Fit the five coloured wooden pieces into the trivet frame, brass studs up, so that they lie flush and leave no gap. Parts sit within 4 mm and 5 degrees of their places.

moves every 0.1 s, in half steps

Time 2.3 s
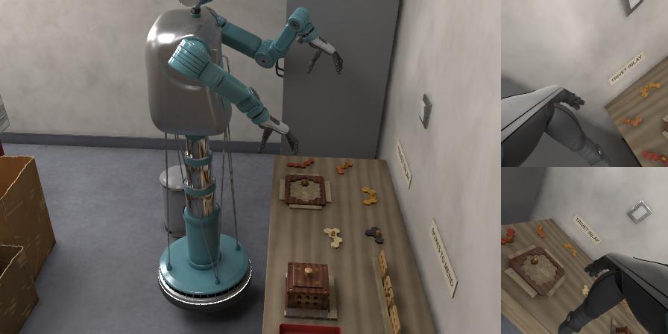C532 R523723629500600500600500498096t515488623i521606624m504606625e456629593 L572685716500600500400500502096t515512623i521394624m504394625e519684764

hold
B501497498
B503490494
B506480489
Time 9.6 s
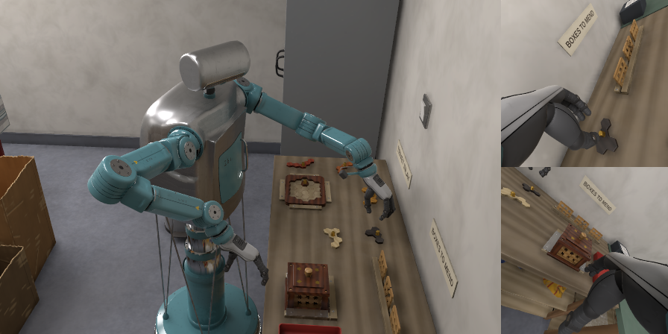C532 R496761517500600500593500464096t515488623i521606624m504606625e416672505 L607763589499600500423499563034t515478625i524430626m506429625e557722669

L528578505501508498500i500502499
L516564503t500493499i499504499m500504499
L508546501498502499500t500499500i500499500m501500500
L503530499i500499500
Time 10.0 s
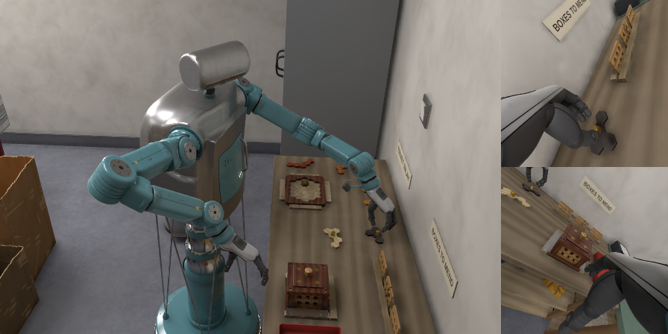C532 R496761517500600500593500464096t515488623i521606624m504606625e416672505 L610776589500600500425500566028t515474624i524432625m506432625e554726668

L498516499
Lm500499500
L500500500
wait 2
L500512500t500497500i500501500m500503500
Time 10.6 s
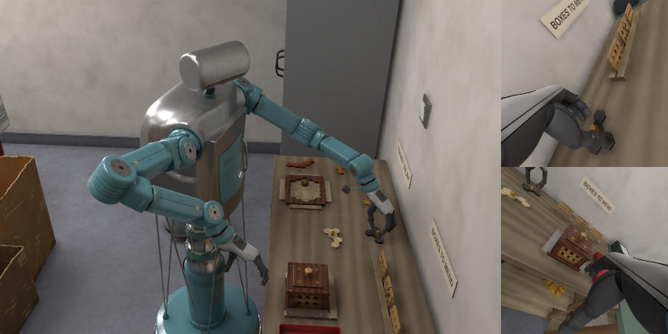C532 R496761517500600500593500464096t515488623i521606624m504606625e416672505 L610777589500600500425500566030t515476624i524431625m507430625e554727667

L501522503t500495500i500504500m500505500
L501522503t500495500m500505500
L499516502t500495500i500504500m500505500
L500510500t500496500i500504500m500505500
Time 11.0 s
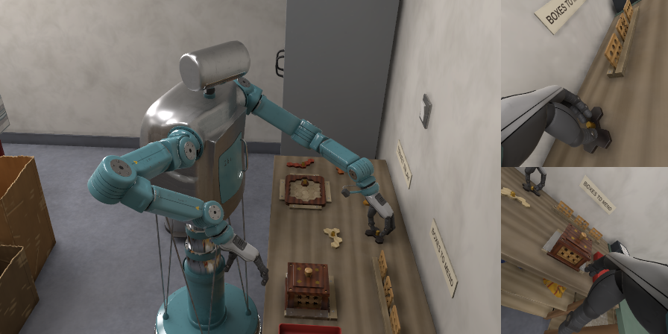C532 R496761517500600500593500464096t515488623i521606624m504606625e416672505 L610781590500600500425500566020t515470624i524435625m507436625e553729667

Lt500496500i500504500m500505500
Lt500495500i500504500m500505500
Lt500495500i500504500m500505500
Lt500495500i500504500m500505500
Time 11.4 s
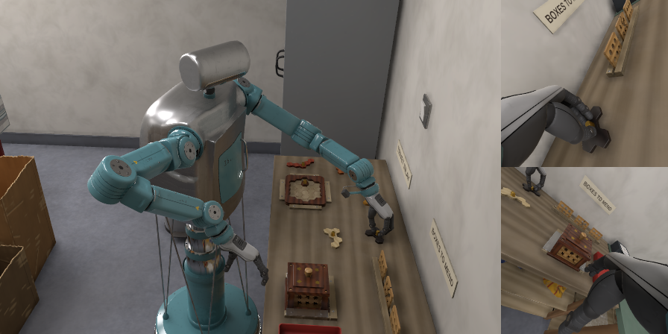C532 R496761517500600500593500464096t515488623i521606624m504606625e416672505 L610781590500600500425500566010t515466625i524440625m507442625e553729667

Li500504501m500505500
Lt500499499i500504500m500500499
Li500505500
Lt500496499m500502499
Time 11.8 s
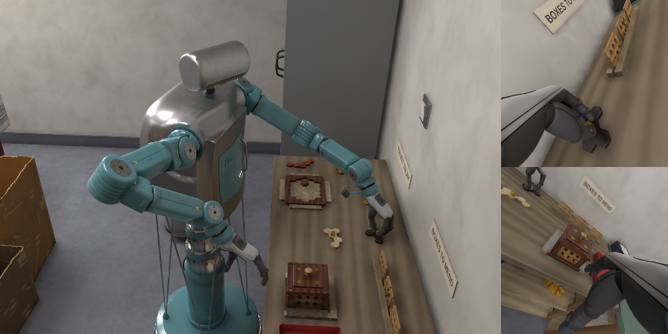C532 R496761517500600500593500464096t515488623i521606624m504606625e416672505 L610781590500600500425500566008t516466625i524444626m507443625e553729667

L500498500t500494499i500501499m500504499
L500486500
L496470505500502500500
L479456524500512500500e515490547
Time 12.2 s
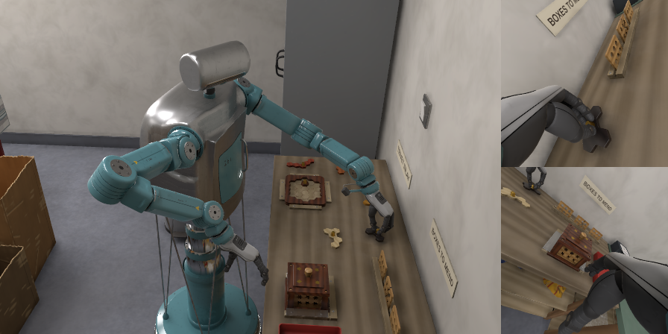C532 R496761517500600500593500464096t515488623i521606624m504606625e416672505 L610778590500600500425500566006t516465625i524444625m507444626e554728668

L459452546500522500500
L442462565500530500500
L432476573502536501500
L429484576502540501500
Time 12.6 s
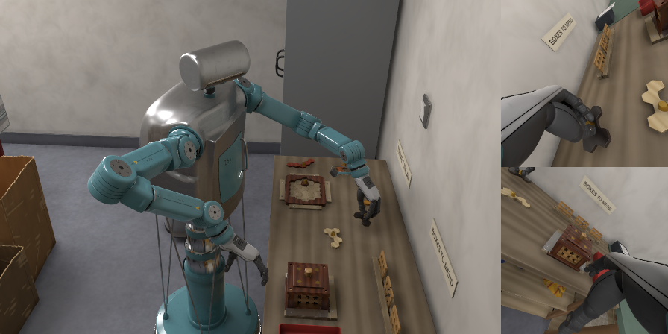C532 R496761517500600500593500464096t515488623i521606624m504606625e416672505 L599770602501600500440500580006t516465625i524444625m507444626e555728688

L428488578499542502500
L427492580499540502500
L427494580501540503500
L425496579501540503500
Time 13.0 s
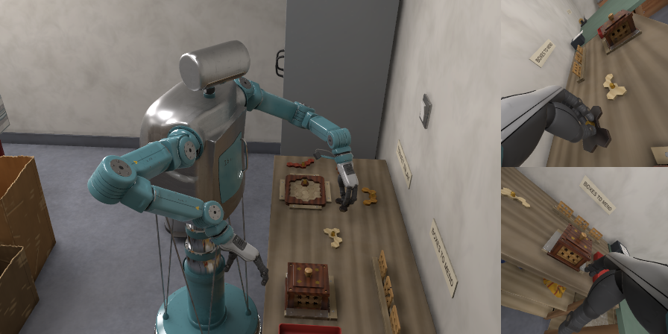C532 R496761517500600500593500464096t515488623i521606624m504606625e416672505 L583768619501600500466500594006t516465625i524444625m507444626e551728709

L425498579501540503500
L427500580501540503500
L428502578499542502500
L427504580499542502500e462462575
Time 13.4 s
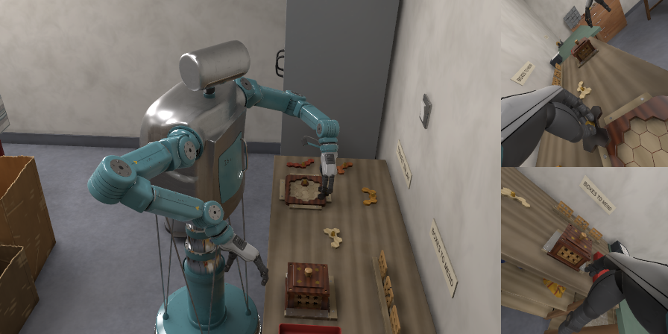C532 R496761517500600500593500464096t515488623i521606624m504606625e416672505 L568768636500600500495500600006t516465625i524444625m507444626e543723727

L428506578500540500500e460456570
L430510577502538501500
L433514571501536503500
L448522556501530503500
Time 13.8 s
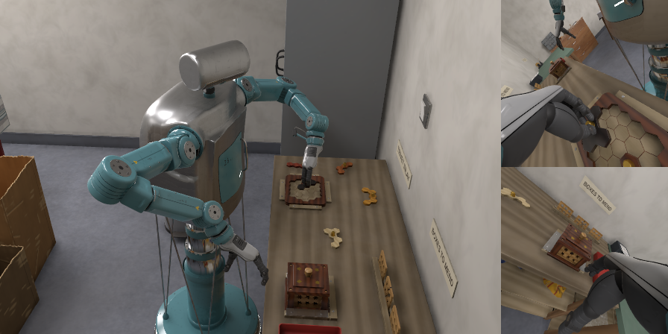C532 R496761517500600500593500464096t515488623i521606624m504606625e416672505 L553770652501600500523500597006t516465625i524444625m507444626e534714740

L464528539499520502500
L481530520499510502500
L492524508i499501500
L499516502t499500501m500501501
